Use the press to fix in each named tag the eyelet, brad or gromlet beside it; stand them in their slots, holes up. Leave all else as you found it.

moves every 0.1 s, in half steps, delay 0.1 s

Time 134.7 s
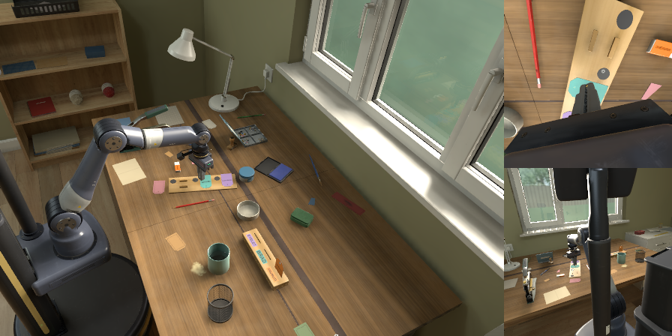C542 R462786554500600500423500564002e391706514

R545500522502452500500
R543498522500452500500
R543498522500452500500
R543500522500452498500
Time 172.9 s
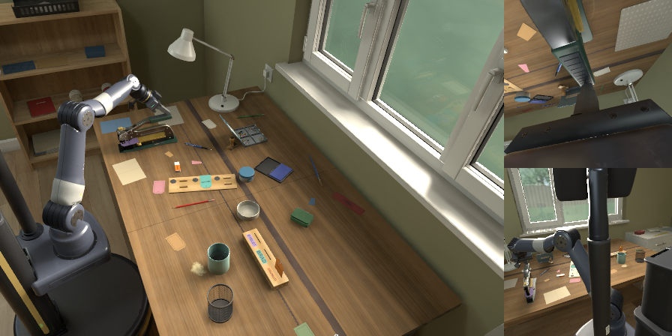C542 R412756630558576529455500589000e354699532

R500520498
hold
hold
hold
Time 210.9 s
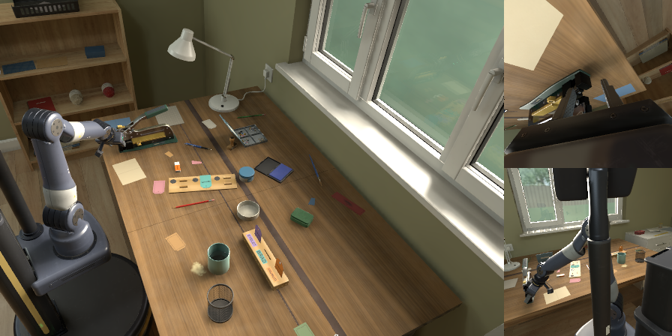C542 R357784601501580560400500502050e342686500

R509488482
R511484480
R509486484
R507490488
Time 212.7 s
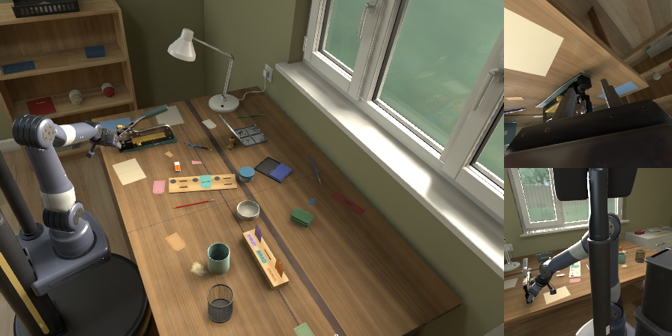C542 R355780595510580559401500517050e340685491

R502498510500526500500
R502498510500528500500
R502498510500530500500
R500496510502532500500
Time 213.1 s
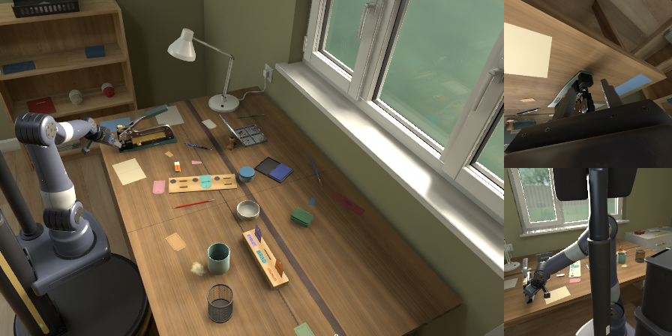C542 R355780597522580556407500537050e339685494

R500496510502534500500
R500498508500536500500
R498498506500538500500
R498496506502536498500
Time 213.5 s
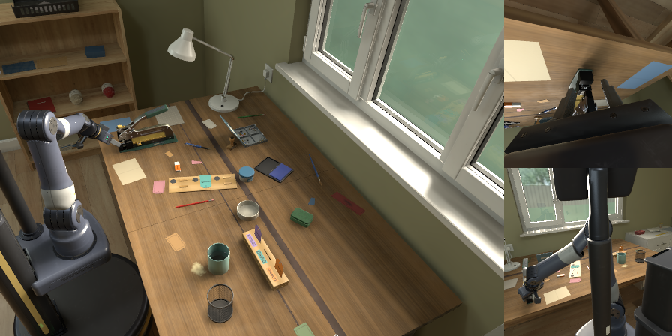C542 R354780599538580547422500563050e338686500

R496496506502536498500
R496496504500536500500
R494498502500536500500
R494498500500536500500
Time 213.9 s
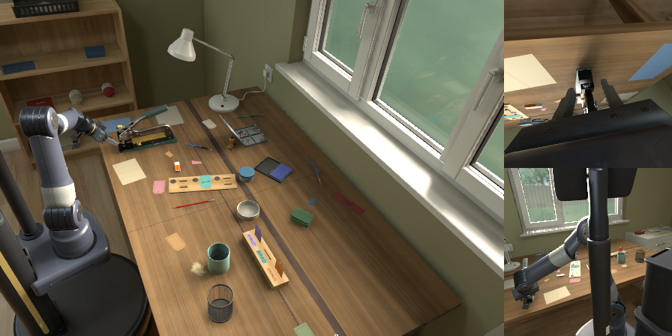C542 R353779600548580537439500579050e336688508

R494498502500536500500
R496498502500536500500
R498500502500536500500
R502500504500534500500
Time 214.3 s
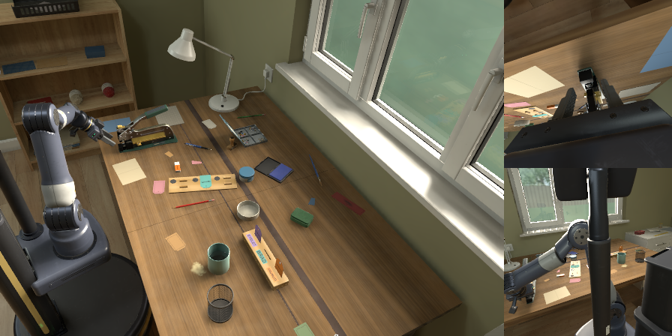C542 R352779601556580522463500593050e334690516

R504500506502534500500
R504500506502536500500
R504498506500536500500
R502498506500536500500
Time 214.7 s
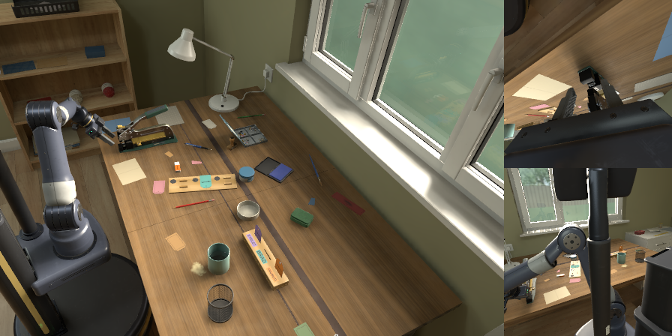C542 R352779603560580507488500599050e332694524

R500500506500536500500
R500500506500536500500
R498500506500534500500
R496500506500536500500
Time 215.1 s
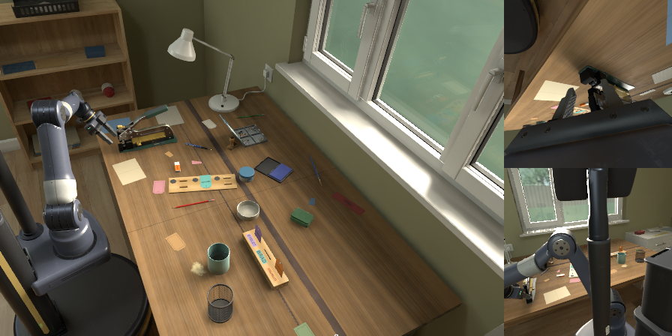C542 R352779604559580488519500598050e331698533

R494500506500536500500
R494500506500534500500
R492500508500534498500
R490500508500536500500
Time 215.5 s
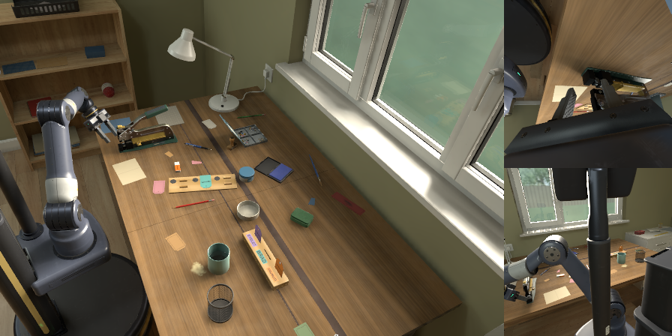C542 R350780606554580473544500590050e331704542

R490502508500534500500
R504506508500528500500
R518512509500522500500
R524512505500512500500
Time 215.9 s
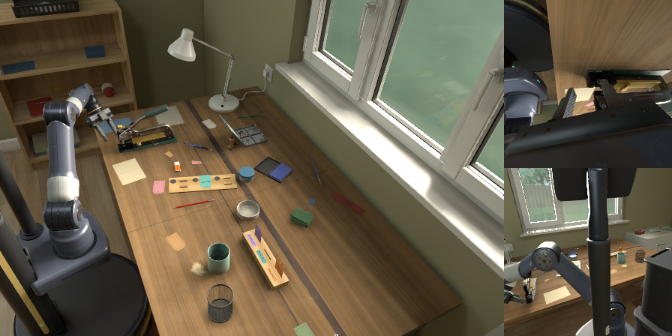C542 R351781608548580463560501580050e332710549

R522510503
R514504501
R508502500
hold
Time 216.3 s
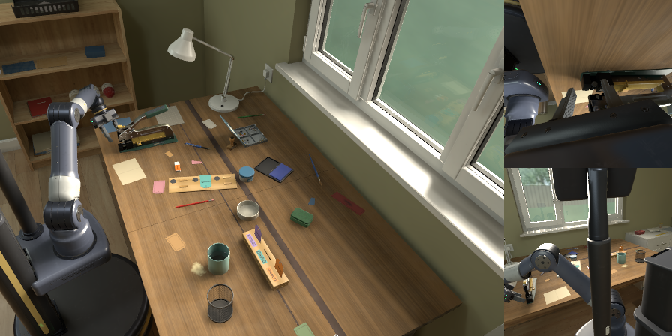C542 R354783609547580462561501579050e334711550

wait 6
R500498496
hold
hold
hold
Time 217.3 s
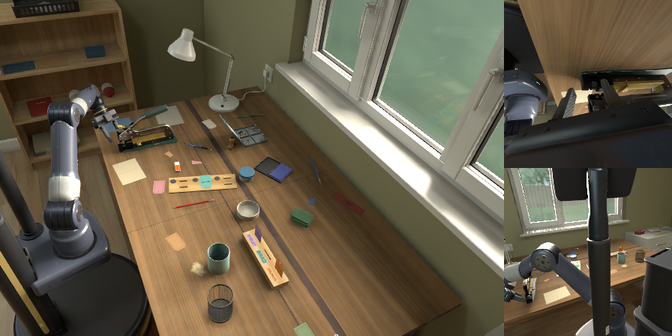C542 R354783609547580462561501579050e334711550

R501502486502500500500
R503506474
R503506474
R503506480500498500500
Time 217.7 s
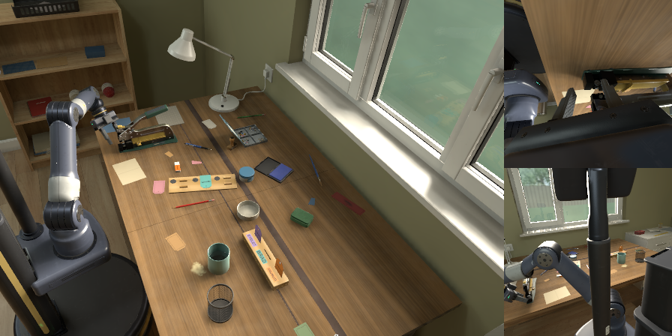C542 R355784604548580463561500579050e334708547

R503504484
R505504486
R507504486
R507506484
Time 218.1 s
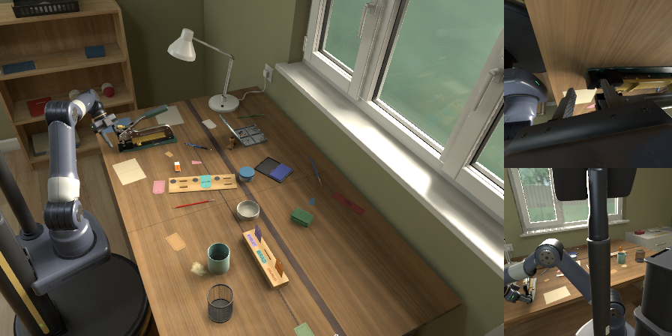C542 R355785602548580463561500580050e334706545

R504506490
R500508494
R498512496
R498514498
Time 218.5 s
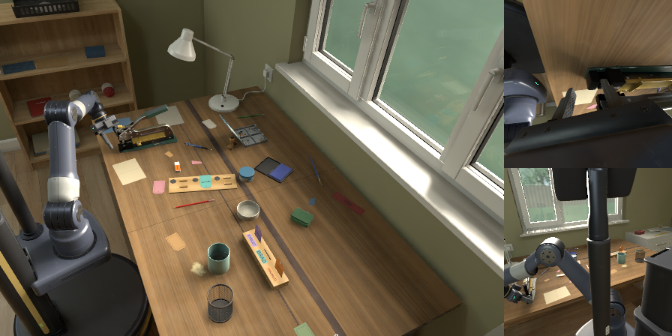C542 R356786602548580465560499580051e334706545

R500514498
R500514496
R500514494
R502516492
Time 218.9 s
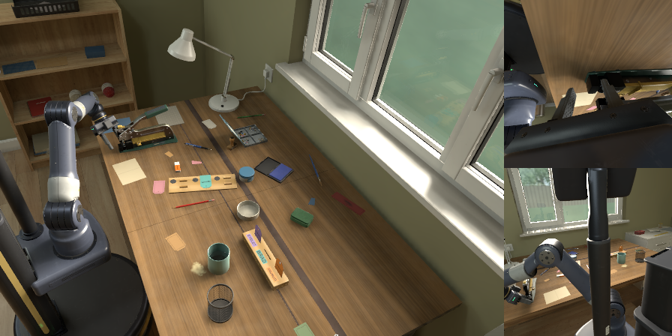C542 R355788603549580465560499580050e334707546

R502514492
R502508494
R500504500500502500500
R498500506
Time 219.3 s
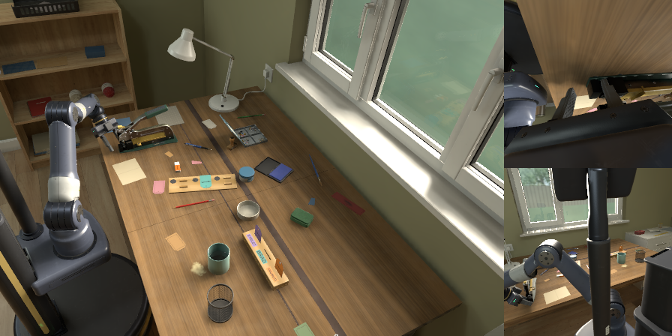C542 R355790602548580464561500580050e334708546

R493490512
R491482514
R493476514
R497474512
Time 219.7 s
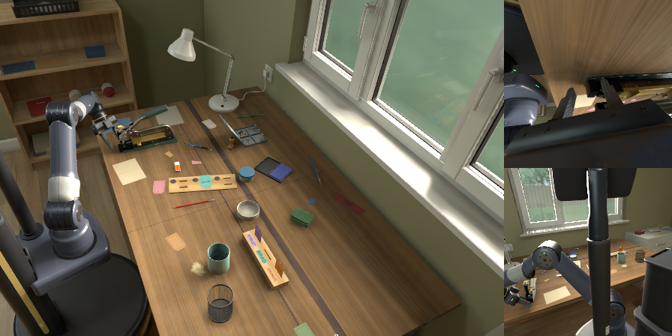C542 R354787605548580464561500579050e334709548

R498478510
R498484506
R500490504
hold
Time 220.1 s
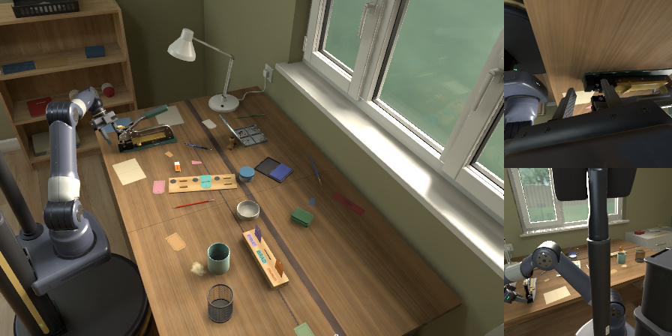C542 R353784607548580464561500580050e334709548

R500496498
R500498498
hold
hold
hold
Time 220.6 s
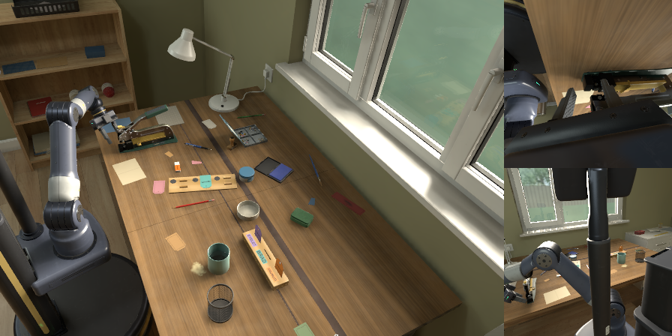C542 R354784607548580464561500579050e334709548

R488486497
R476472495500498500464
R468464493500490506500
R468464489500482510500
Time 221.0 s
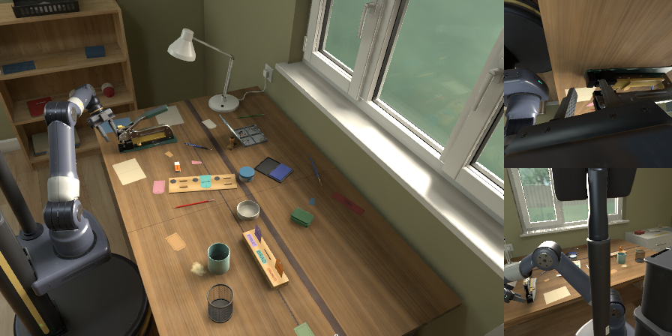C542 R349779606548581465558501581036e332707546

R479474485501476514500
R489484484501472518500
R495490484501470518500
R495492484501470518500
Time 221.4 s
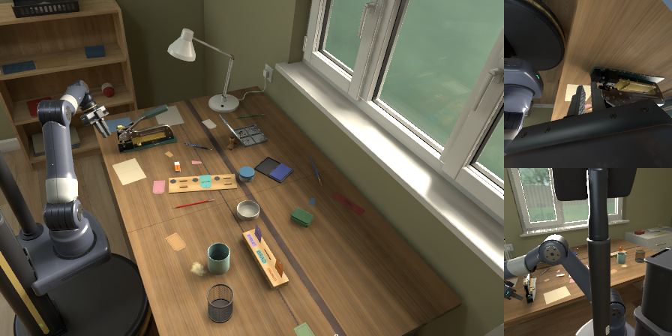C542 R346775603544586475540506592014e332701537

R493490484501470520500
R491490482501470520500
R489488482501470518500
R489488482501470518500
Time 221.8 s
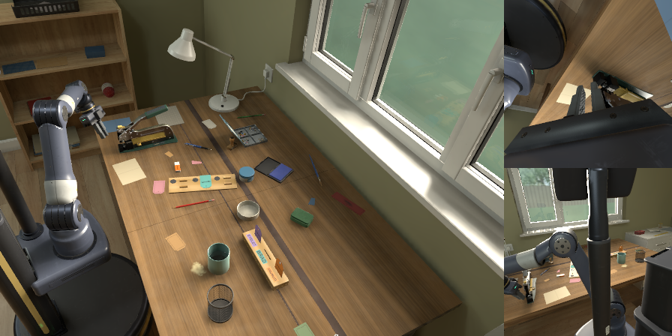C542 R343772599535593486514509599014e334695528

R491488480501472520500
R493490476501472520500
R501492472501470518500
R515494467501470518500
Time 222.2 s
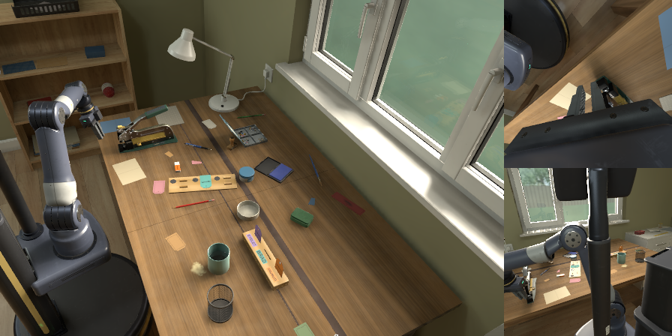C542 R342771595525596493493509599014e336691518

R536498455501470520500
R554504446501472518500
R570510445501478514500
R580514445499482512500
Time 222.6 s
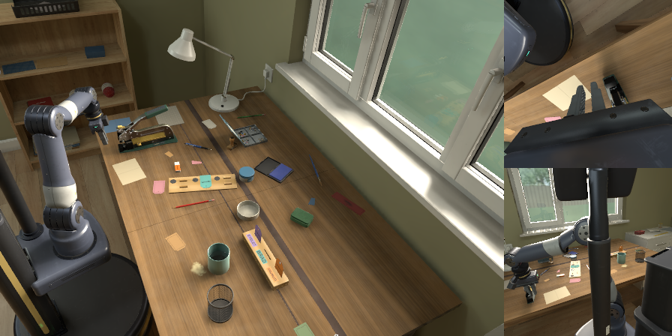C542 R356772584512599498471505595014e340687506

R586518448500484510500
R588518448500486508500
R590518448500488508500
R588516450500488508500
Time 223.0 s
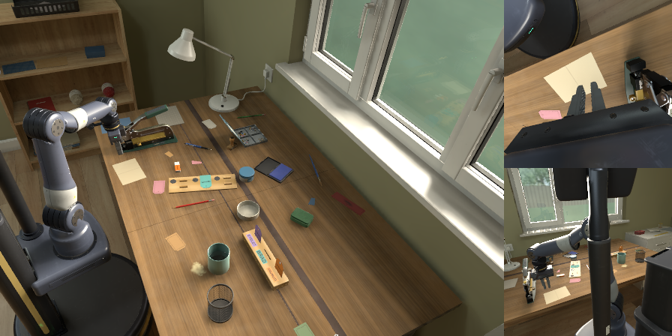C542 R373776574506600499461503592014e344686500

R590514454500488506500
R592512458500490504500
R596510462500492504500
R598506466500492504500
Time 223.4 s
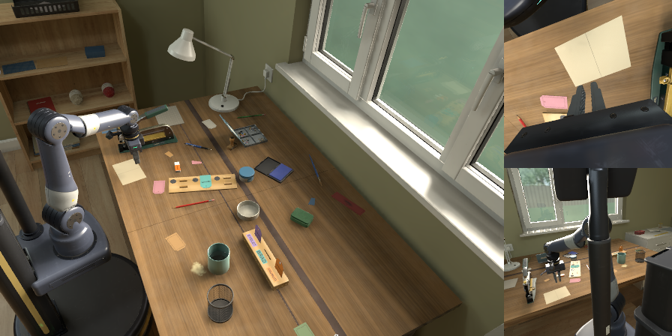C542 R393779565501600500454500589014e349687500

R599500470500494502500
R599498474500496502500
R603494480
R603490484
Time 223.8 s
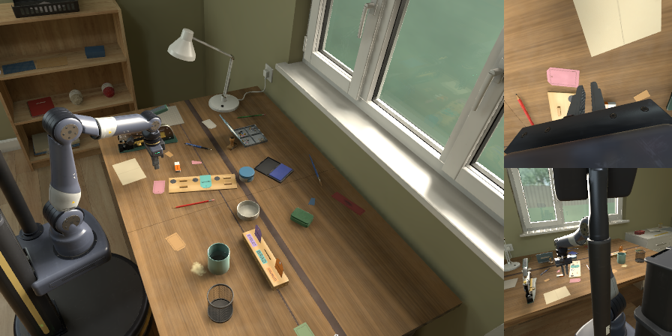C542 R418778559499600501451499587014e358689505

R605488486
R603488488
R605488490
R599494490
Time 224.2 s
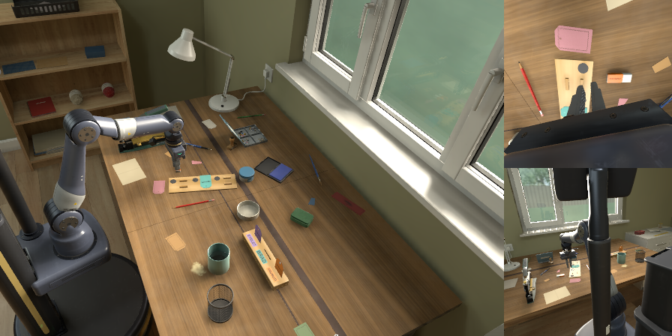C542 R438776557499600501451499587014e372694509

R578514491
R552532492
R524534497
R506524498
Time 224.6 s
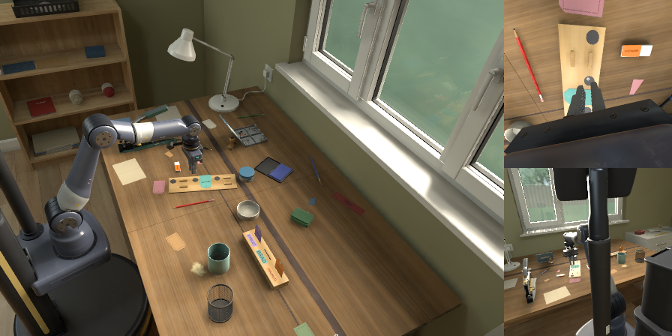C542 R450781556499600500451499587014e381700512

R500514498
R498506498
hold
R498498500
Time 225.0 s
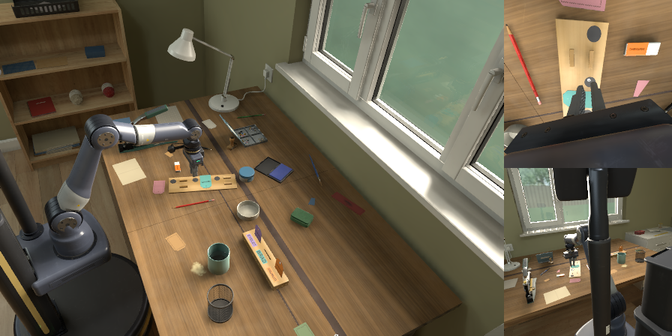C542 R450783556500600500451500587014e382700513

hold
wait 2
R502514502500498500500
R504530504
R504536504
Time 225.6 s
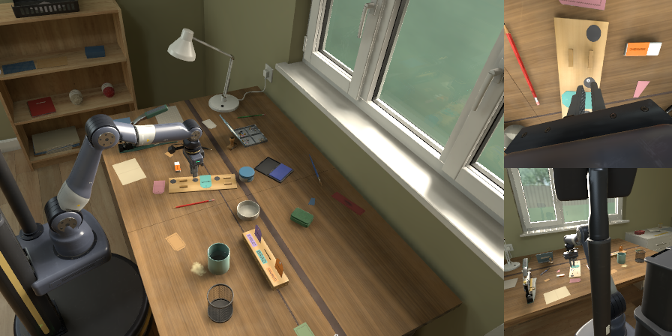C542 R451787557500600500451500587014e383701514

R502530502498500500500
R500522500
R500516500
hold
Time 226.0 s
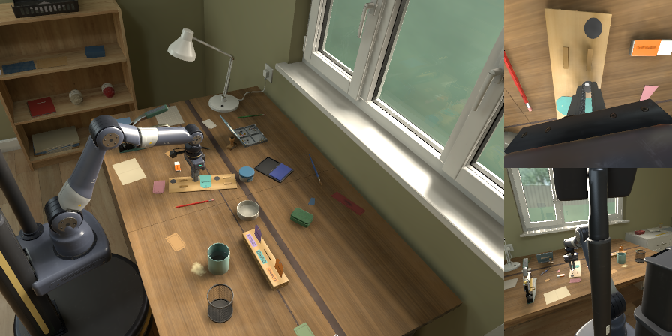C542 R451792557500600499451501587014e385703515

hold
R498498498502500500497
R498498498500500500496
R500498498500500500500
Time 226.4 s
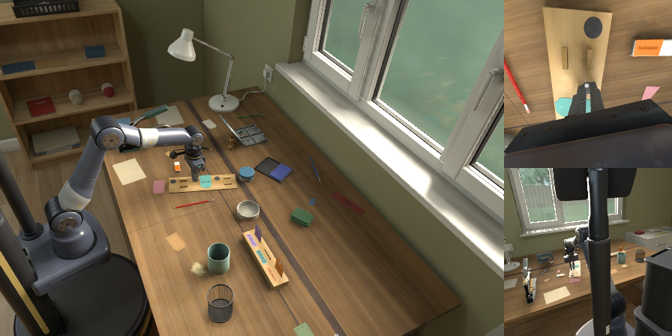C542 R451792557500600499451500587009e385703515

R500500500500500500497
hold
R498498498500500500497
hold
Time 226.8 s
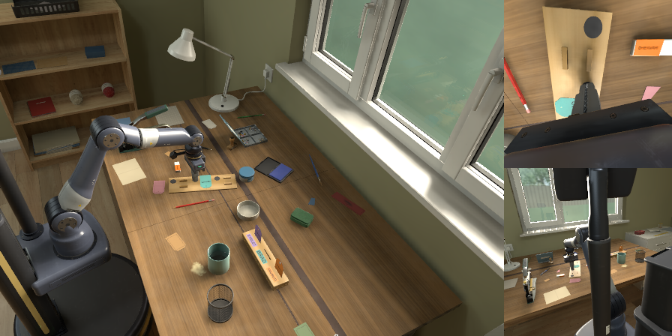C542 R451792557500600499451500587001e385703515

hold
hold
R500482500
R500466500500496500500
R504466502500484500500
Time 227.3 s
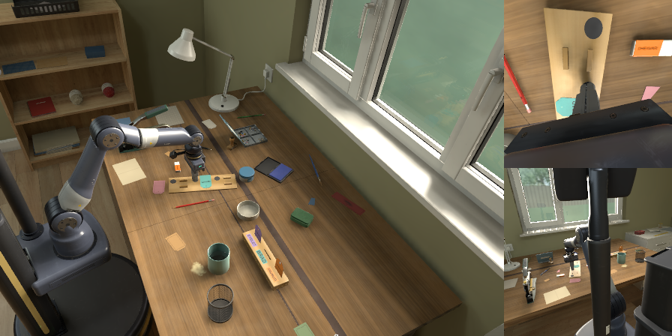C542 R451789557500600499450500586000e384702515

R510476504500470500500
R512488505500460500500
R514496507502454500500
R514500507500452502500
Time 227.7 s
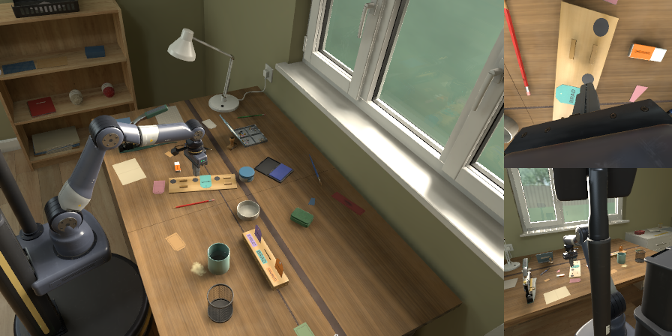C542 R453786558500600499431500572000e385703515

R516498507500452502500
R516498507500452500500
R514498507500452500500
R514498507502450500500
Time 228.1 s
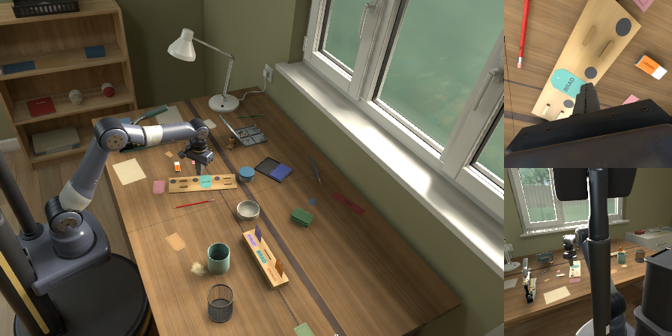C542 R457786560500600499410500543000e388706517

R514500507502452500500
R514500505500452500500
R514498505500452500500
R512498505500458500500
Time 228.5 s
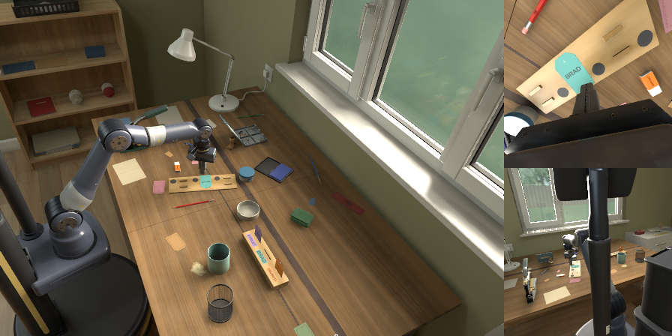C542 R460786562500600499400500507000e391708518

R508502504500468500500
R504508502500480500500
R502512500500492500500
R500510498
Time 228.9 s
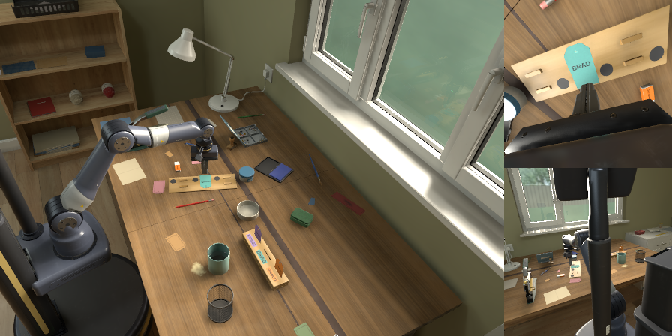C542 R462787563500600499401499486000e392710519

R500506498
hold
R498500498502498500500
hold
